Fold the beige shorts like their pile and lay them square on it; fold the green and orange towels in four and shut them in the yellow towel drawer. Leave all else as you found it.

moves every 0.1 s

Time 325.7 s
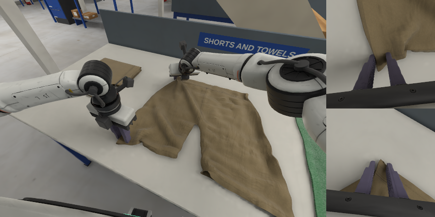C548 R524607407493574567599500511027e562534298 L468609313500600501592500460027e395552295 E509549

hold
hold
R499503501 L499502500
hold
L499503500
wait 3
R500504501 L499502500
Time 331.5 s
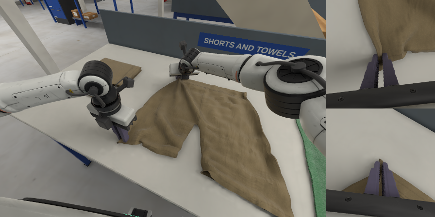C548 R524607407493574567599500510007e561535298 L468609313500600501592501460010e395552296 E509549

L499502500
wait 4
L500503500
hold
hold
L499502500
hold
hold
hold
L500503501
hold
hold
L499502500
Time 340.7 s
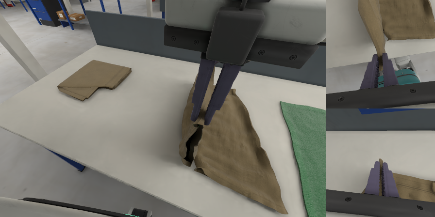C548 R556574389480573566590540482006e606510281 L521547291500600499593500464010e448494304 E509549

R480499506500497500500 L491500502500496500500 B500500480
R478500506500497500500e485499509 L490499502500496500500 B500500479
R476500507500496500500 L489499502500496500500 B500500478
R474499507500496500500 L489500502500496500500 B500500477
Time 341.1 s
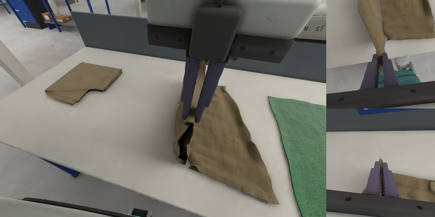C548 R546573392477573565591540487006e600510285 L516547291500600499595500470010e444494304 E509549

R474500506500496500500 L489500502500496500500 B500500477
R472500507500495500500 L488500502500496500500 B500500477
R471500506500495500500 L488500502500496501500 B500500476
R471500505501495500500 L488500502500495501500 B500500476
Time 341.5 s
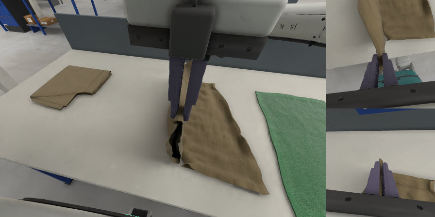C548 R533573395472573563591540493006e592512290 L511547292500600499597500476010e439494304 E509549

R472500505501495500500 L488500501500495500500 B500500477
R471500505500496500500 L487500501500496500500 B500500478
R470499504500496500500 L487499501500495500500 B500500478
R472500503500495500500 L488499501500495500500 B500500479
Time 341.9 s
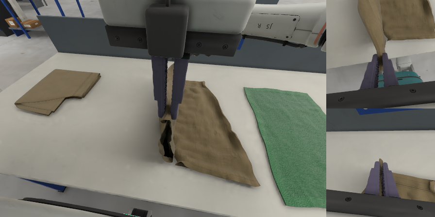C548 R521573396468573561592540500006e584515293 L506547293500600500599500483010e433495303 E509549

R474500503500495501500 L489500500500496500500 B500500480
R474500503500496501500 L489500500500496500500 B500500481
R474500502501496500500 L490500500500496500500 B500500483
R476499501501497500500 L490500500500497500500 B500500485
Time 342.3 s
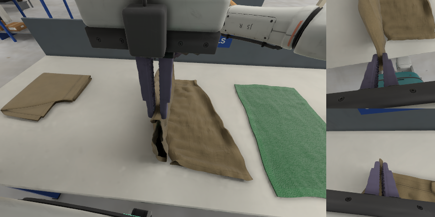C548 R510573397464572559591540506006e576518296 L501547293500600500599500489010e428495303 E509549

R478499501500497500500 L491500500500497500500 B500500487
R481500501500497500500 L492499500500497500500 B500500489
R483501500500497500500 L493500500500497500500 B500500491
R486499500500498500500 L494500499 B500500492
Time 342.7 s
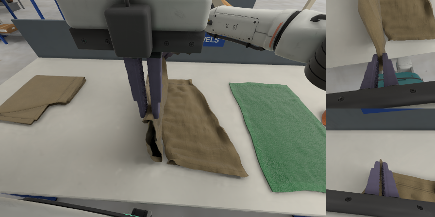C548 R501573397461573557591541510006e570520297 L498547293500600500600500494010e425495302 E509549

R488499500500498500500 L495500499500498500500 B500500495
R490500500 L496499500 B500500497
R492501500500499500500 L496500500500499500500
R494500500 L497500499500499500500
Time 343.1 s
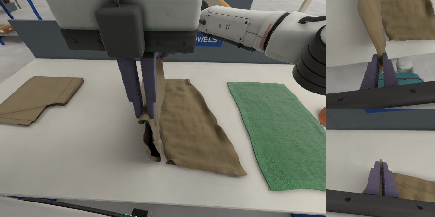C548 R497573397460573556591541512006e566521297 L496547293500600500600500496010e423495302 E509549

R496500500500499500500
hold
hold
hold
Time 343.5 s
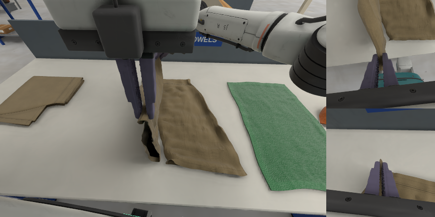C548 R497573397460573556591541512006e565521297 L496547292500600500600500496010e423495302 E509549

R500500500
hold
hold
hold
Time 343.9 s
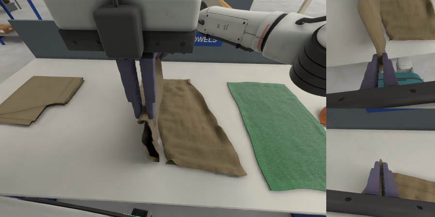C548 R497574397460573556591541512006e565522297 L496547292500600500600500496010e423495302 E509549

hold
hold
hold
hold
hold
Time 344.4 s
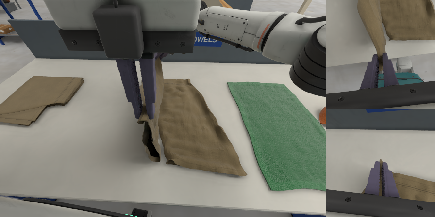C548 R497574397460573556591541512006e565521297 L496547292500600500600500496010e423495302 E509549

R504500499 L508501499
R508500499499501501500 L516502499
R512500499 L520503499500500499500
R511501498498500502500 L520503499
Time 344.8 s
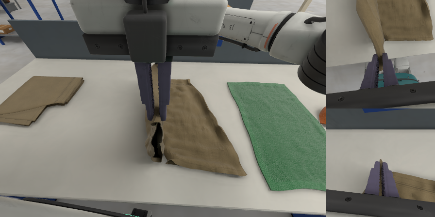C548 R500574397460573555590542511006e568521297 L502548292501600500600499496010e428495303 E509549

R511502499 L520504498
R511502499499501501500 L521505498
R512502498499501502500 L523506498500500499500
R513503499498501502500 L524507498
